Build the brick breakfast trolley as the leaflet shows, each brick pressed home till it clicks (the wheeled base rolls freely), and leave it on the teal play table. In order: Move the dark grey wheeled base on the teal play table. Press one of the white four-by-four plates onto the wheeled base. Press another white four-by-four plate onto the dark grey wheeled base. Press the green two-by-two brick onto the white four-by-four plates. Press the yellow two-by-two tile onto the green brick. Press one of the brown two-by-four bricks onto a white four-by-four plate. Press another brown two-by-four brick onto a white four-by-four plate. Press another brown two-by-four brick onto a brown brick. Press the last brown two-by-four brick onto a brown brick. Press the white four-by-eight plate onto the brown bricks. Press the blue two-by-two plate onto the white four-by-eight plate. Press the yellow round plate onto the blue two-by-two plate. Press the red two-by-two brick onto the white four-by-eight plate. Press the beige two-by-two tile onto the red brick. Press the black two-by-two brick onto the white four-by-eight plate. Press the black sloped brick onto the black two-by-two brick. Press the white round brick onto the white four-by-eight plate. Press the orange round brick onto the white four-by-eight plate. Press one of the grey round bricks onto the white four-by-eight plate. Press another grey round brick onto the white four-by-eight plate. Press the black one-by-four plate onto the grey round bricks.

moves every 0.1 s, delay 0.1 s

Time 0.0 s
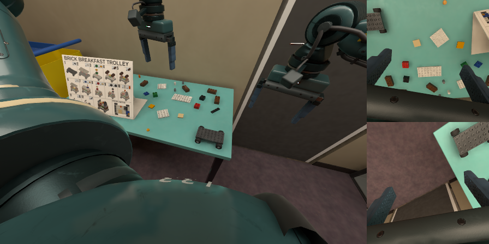C547 R567566320500600500418500558110e603522255 L478547367500600500418500558110e418497321 E535547

hold
L499500500
L497500500
L493500501500499500500
L488501502
L483502502500499499500e488504494
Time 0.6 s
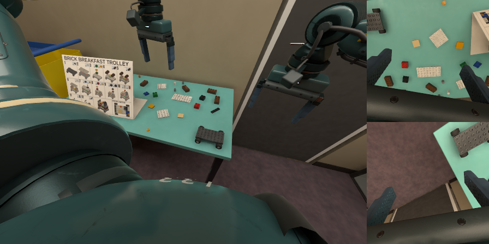C547 R567566320500600500418500558110e603522255 L476547368500600500418500557110e417497321 E535547

L478503502500498498500e484506492
L475504501500498498500e482509491
L473507500499498498500e480512491
L473510499499499498500e479515491
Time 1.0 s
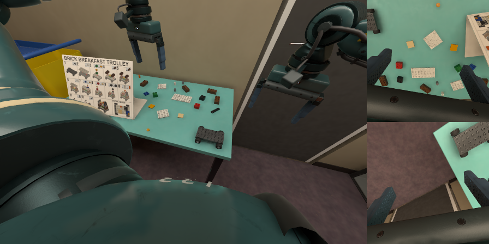C547 R567566320500600500418500558110e603522255 L466548368503600500416502555110e409501317 E535547

L473513497498500498500e478518491
L474516495497500497500e479522492
L477520494497501496500e480526493
L483524493497503495500e482529494
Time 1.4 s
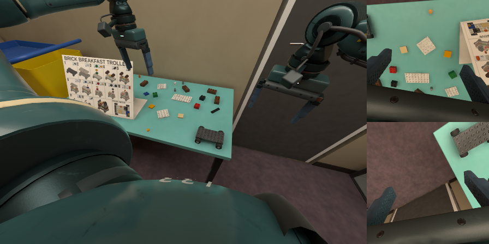C547 R567566320500600500418500558110e603522255 L455555367507600497416508554110e399511313 E535547

L489526492496506495500
L496528491496508495500
L504529489496509495500e492535502
L512529488496511494500e497536506
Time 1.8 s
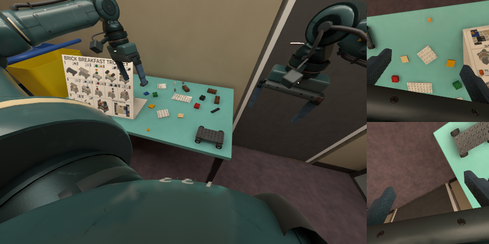C547 R567566320500600500418500558110e603522255 L451566363515598491423517561110e394525313 E535547

L519528488496514494500e502537511
L526525488498517495500e508537514
L532522488499518495500e512534517
L537518488500519496500e517529519
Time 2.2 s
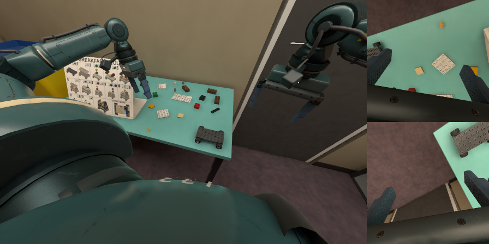C547 R567566320500600500418500558110e603522255 L460577358520597483440526575110e397541318 E535547

L540513487501521497500e523523522
L541508487503522497500e525518522
L540505487504522498500e526513521
L539501487505522499500e528509521
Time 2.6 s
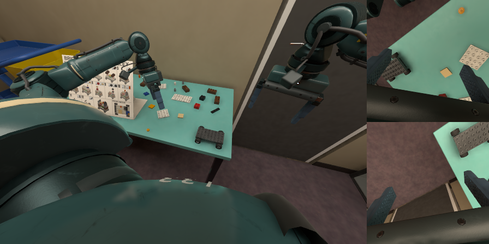C547 R567566320500600500418500558110e603522255 L477582353518596479467526591110e407549327 E535547

L537499487506521500500e530502521
L534497488507520501500e528498519
L530495489507519502500e527496517
L527494490507518502500e526494515
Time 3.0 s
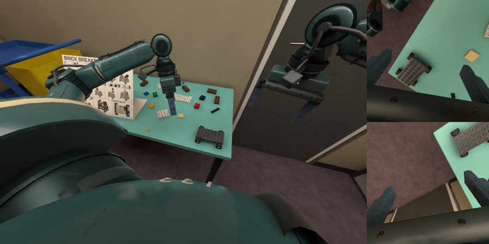C547 R567566320500600500418500558110e603522255 L492582348511598484496517598110e419549335 E535547

L524493491507516502500e524491513
L519493492508515502500e520489510
L516494493507513503500e519489509
L513495495506510503500e516490507
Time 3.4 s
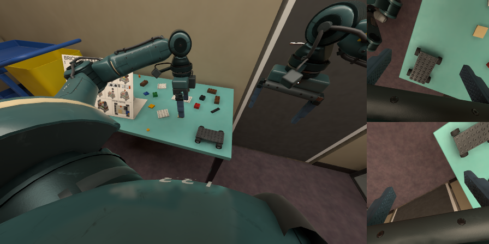C547 R567566320500600500418500558110e603523255 L501579344504600493519506598110e429545340 E535547

L510496496505508502500e514493505
L507496497504506501500e509494503
L504498498502504501500e506496502
hold
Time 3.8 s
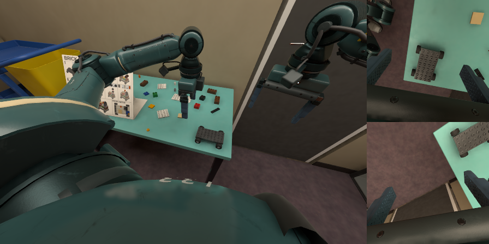C547 R567566320500600500418500558110e603522255 L505578343500600499530500596110e433542342 E535547

hold
L500500500
hold
hold
L506507499501500500469
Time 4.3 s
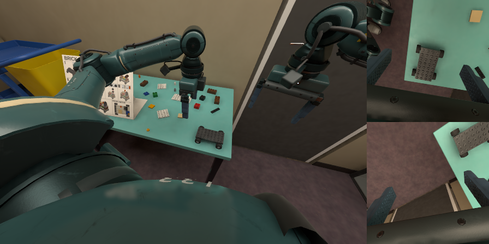C547 R567566320500600500418500558110e603522255 L506577343500600500530500595110e433542342 E535547

L514515498
L522524496
L527530496
L530534495
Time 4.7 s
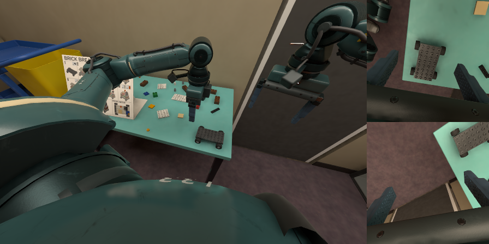C547 R567566320500600500418500558110e603522255 L514587342500600500530500595081e441546344 E535547

L531534495
L529533495
L527531495
L523527496
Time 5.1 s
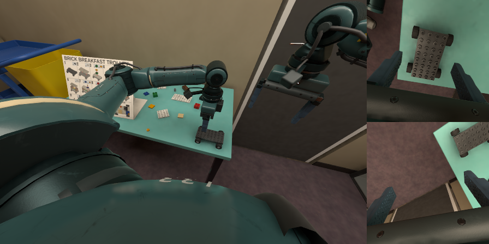C547 R567566320500600500418500558110e603522255 L527601339500600500530500595079e452553344 E535547

L517523497e515508499
L510519498
L504514500
L501508500
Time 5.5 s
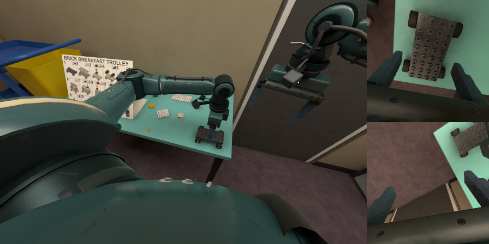C547 R567565320500600500418500558110e603522255 L531609339500600500530500595079e457556343 E535547

hold
L500500500
hold
L500501500
L500509501
L500517501
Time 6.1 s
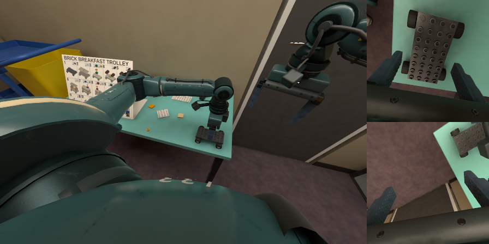C547 R567565320500600500418500558110e603522255 L532610339500600501530499595079e457557343 E535547

L499520501
L499518500
L500514500
L500510500
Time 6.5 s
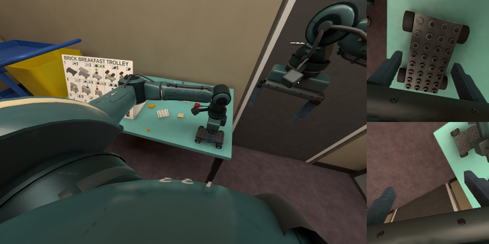C547 R567565320500600500418500558110e603522255 L531617339500600501530500595079e457559343 E535547

hold
L500501500
L500500500500499500460
L500500500500499500460
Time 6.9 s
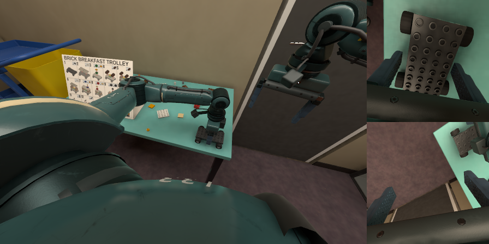C547 R567565320500600500418500558110e603522255 L531620339500600501530500595079e457561342 E535547

L500500500500500500460
L500500500500500500460
L500500500500500500490
L500500500500500500490
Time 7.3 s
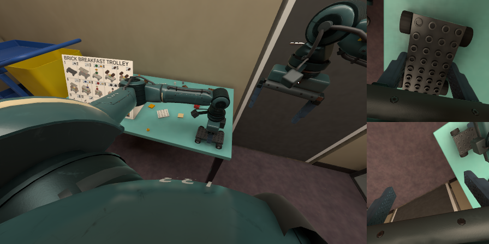C547 R567565320500600500418500558110e603522255 L531620339500600500530500595063e457561342 E535547

L500500500500500500490
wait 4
L500488500
L500477502
L498476512
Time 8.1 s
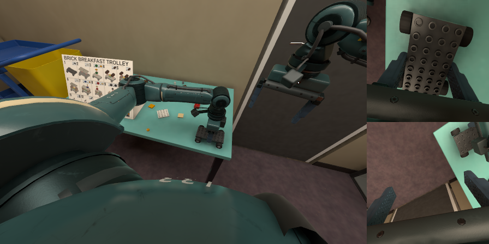C547 R567566320500600500418500558110e603522255 L531615339500600501530499596063e456559343 E535547

L494484523
L491493536
L489500545
L487503548500499500500e494494501
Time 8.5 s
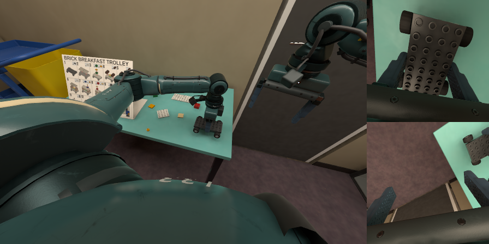C547 R567565320500600500418500558110e603522255 L528611353500600500530500595063e454556343 E535547

L488504545e497494501
L490505538
L492507531
L496509519
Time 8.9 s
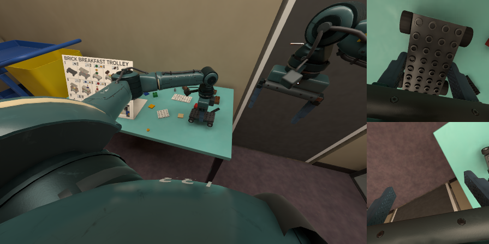C547 R567566320500600500418500558110e603522255 L523614370500600499529500596063e453555344 E535547

L498511508501500500500
L499508502
hold
hold
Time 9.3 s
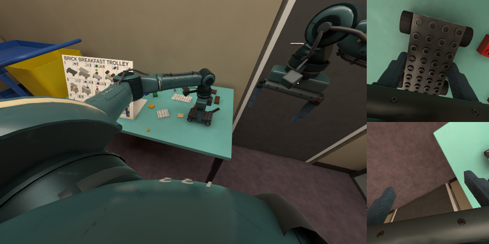C547 R567566320500600500418500558110e603522255 L523617372500600500529500596063e454556343 E535547

hold
L500503500
L500506500
L501507500
L501505500
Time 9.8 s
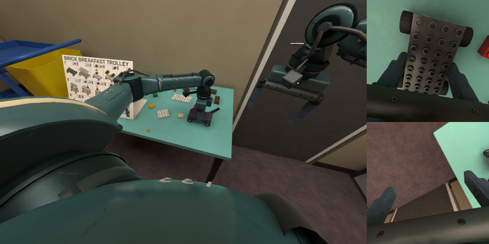C547 R567566320500600500418500558110e603522255 L523619372500600500529500596063e454557343 E535547

L500504500
L500504500
hold
hold
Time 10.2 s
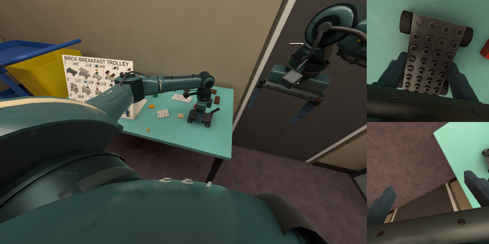C547 R567566320500600500418500558110e603522255 L523620372500600500529500596063e454558343 E535547

L499502500
hold
hold
hold
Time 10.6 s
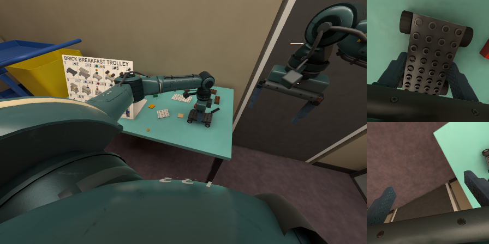C547 R567566320500600500418500558110e603522255 L523620372500600500529500596063e454558343 E535547

hold
L500501500
L500500500500500500513
hold
hold
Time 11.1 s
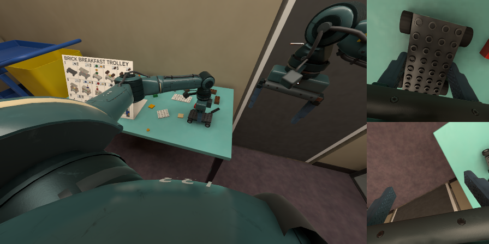C547 R567566320500600500418500558110e603522255 L523620372500600500529500596067e454558343 E535547

hold
L500499500
hold
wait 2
L500488500
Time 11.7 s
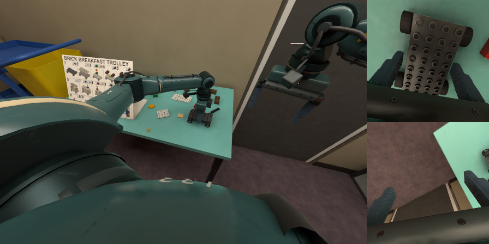C547 R567566320500600500418500558110e603522255 L523620372500600500529500596076e454558343 E535547

L498476501500499500500
L488473503500495500500
L476478505500491500484
L463484508500487500500
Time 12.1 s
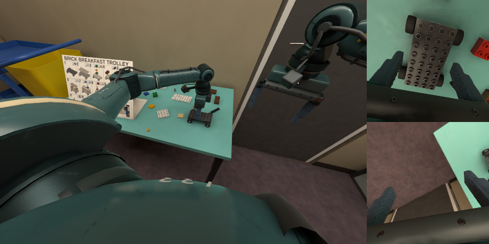C547 R567566320500600500418500558110e603522255 L518610373500600501522499597073e449554344 E535547

L455491509500486500500
L451497510500485500500e460492493
L451499511499485500500
L450499511499485501500
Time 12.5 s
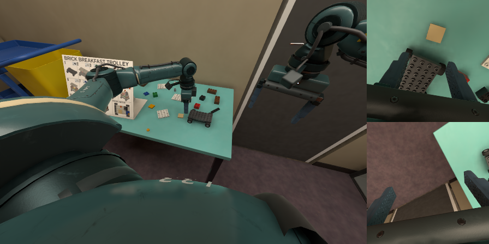C547 R567566320500600500418500558110e603522255 L498607377500600501501499600060e432551341 E535547

L451501510500485501500
L452503510500486500500
L455505510500486500500
L462509508500488500500
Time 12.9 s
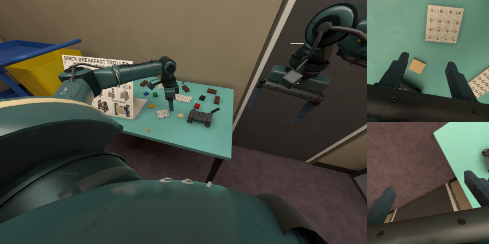C547 R567566320500600500418500558110e603522255 L478608382500600501479499598060e419549335 E535547

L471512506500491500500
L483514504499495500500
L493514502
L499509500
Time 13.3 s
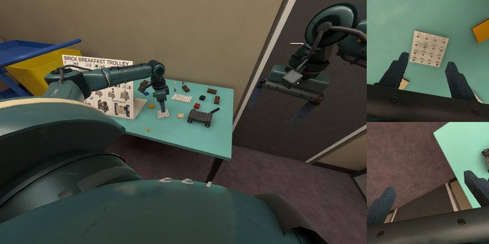C547 R567566320500600500418500558110e603522255 L469613383500600500471500596060e415549333 E535547

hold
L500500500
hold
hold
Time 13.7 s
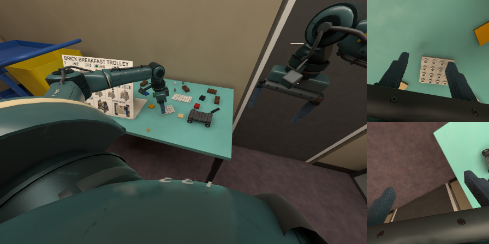C547 R567566320500600500418500558110e603522255 L469615383500600500471500596060e415550333 E535547

hold
L507497508500497500500
L514494517501494500500
L519493522501492500500
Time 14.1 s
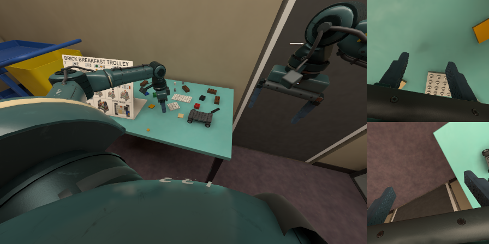C547 R567566320500600500418500558110e603522255 L472613387500600500467500594060e418551335 E535547

L519495523500492501500e529502514
L513502516500495501500e522502510
L507508508e511502504
L501508502
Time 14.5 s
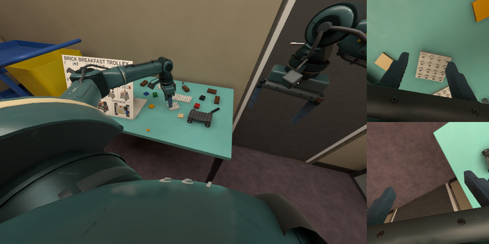C547 R567566320500600500418500558110e603522255 L478614393499600500460500592060e427552339 E535547

hold
hold
hold
L505497506
L510494512500499499500
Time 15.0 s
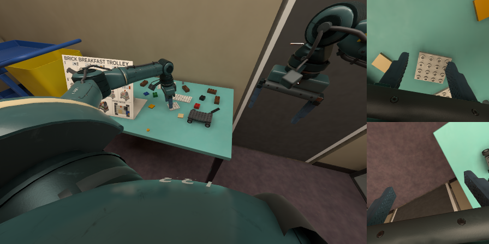C547 R567566320500600500418500558110e603522255 L478615394499600500460500592060e427552339 E535547

L514493516
L513496515500499500500
L509502510
L504507504
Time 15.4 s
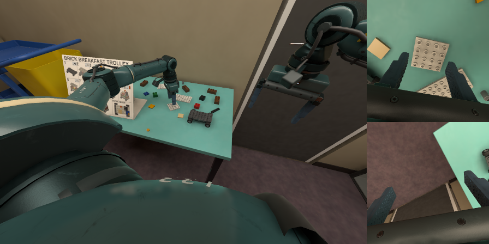C547 R567566320500600500418500558110e603522255 L483612400500600500459500591060e437552342 E535547

L500506501
L500503500
hold
hold
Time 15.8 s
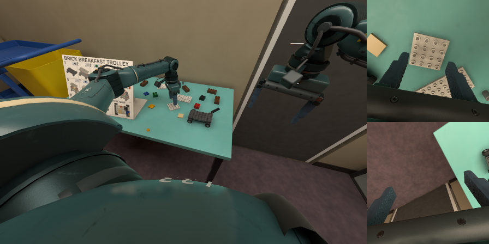C547 R567566320500600500418500558110e603522255 L484614400500600500459500591060e437553342 E535547

hold
L500508500
L500515500
L500517500
L499513500
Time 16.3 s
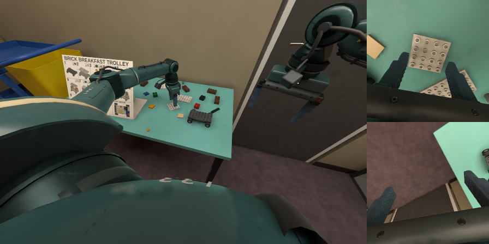C547 R567566320500600500418500558110e603522255 L484618400500600500459500591060e438555342 E535547

L500510500
L500507500
L500505500
L500504500
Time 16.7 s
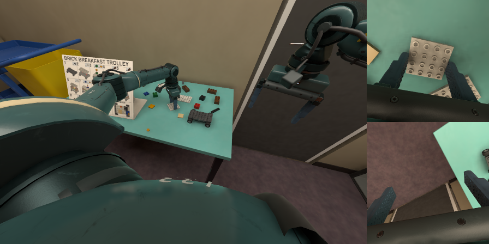C547 R567566320500600500418500558110e603522255 L484622400500600500459500591060e439556341 E535547

hold
L500502500500500500460
L500502500500500500460
L500502500500500500460
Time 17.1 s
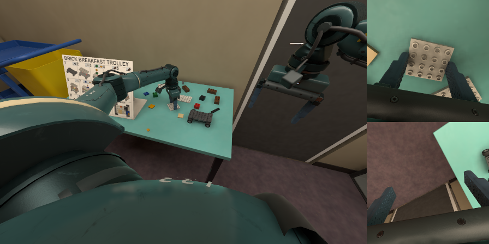C547 R567566320500600500418500558110e603522255 L484623400500600500459500591057e439556342 E535547

L500502500500500500490
L500502500500500500490
L500502500500500500490
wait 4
L500489500
L502478499500501500500
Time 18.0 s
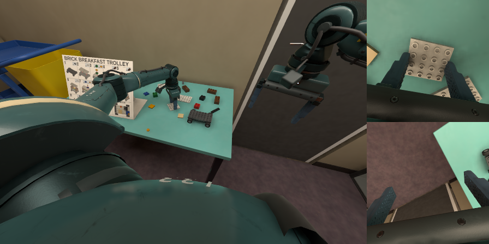C547 R567566320500600500418500558110e603522255 L484622400500600500459500591057e438556341 E535547

L510472493500506500500
L521475486500512500500e501488503
L531481480500516500500
L538488476500517500500
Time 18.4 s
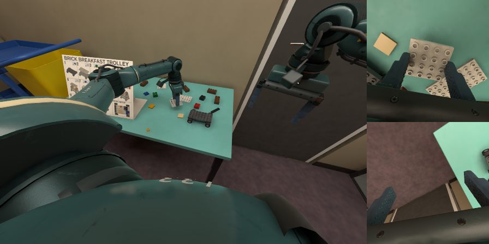C547 R567566320500600500418500558110e603522255 L492611395500600501473499596057e438552342 E535547

L541493473499518500500
L542495473499518500500
L541497473500518500500
L541497473500518500500
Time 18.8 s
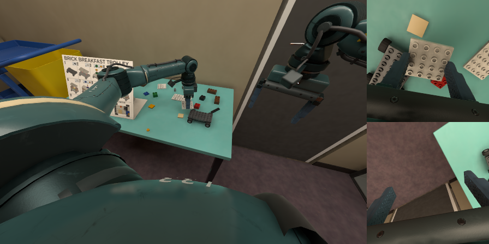C547 R567566320500600500418500558110e603522255 L509609384500600500499500600057e446552344 E535547

L541498473500517500500
L540498474500517499500e525499502
L534500477500515499500e522499501
L528502481500511500500e521500500
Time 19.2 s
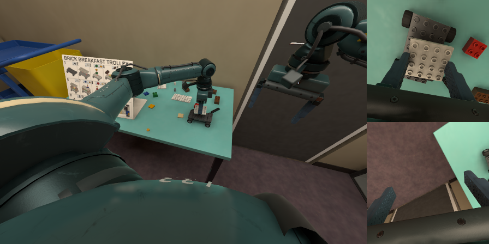C547 R567566320500600500418500558110e603522255 L524608374500600501521499598057e454552344 E535547

L518507488499506500500
L509510495
L502508498
hold
